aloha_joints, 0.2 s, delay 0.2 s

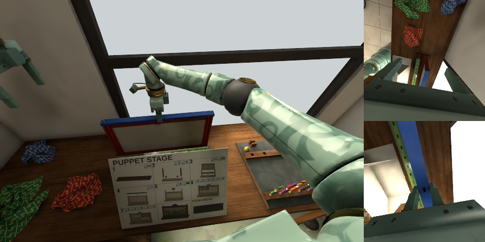R joints 84 8 -81 55 -137 110 -69, 568 -71 278, 2 1 -100, 98 -18 1, 28. L joints 114 27 -109 47 151 -120 -42, 585 298 466, 0 0 -100, 98 -18 0, 110. Torso joints 486. Base. Camera 105 -25 688, 69 -22 -69, -31 -95 0
[1.993, 0.474, -1.900, 0.823, 2.633, -2.094, -0.725, 1.00, 1.458, 0.148, -1.418, 0.958, -2.391, 1.919, -1.210, 0.25, 0.486, 0.000, 0.000, 0.000]

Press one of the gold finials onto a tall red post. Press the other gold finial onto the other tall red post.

[1.992, 0.473, -1.900, 0.821, 2.633, -2.095, -0.726, 1.00, 1.456, 0.145, -1.418, 0.952, -2.391, 1.916, -1.211, 0.49, 0.486, 0.000, 0.000, 0.000]
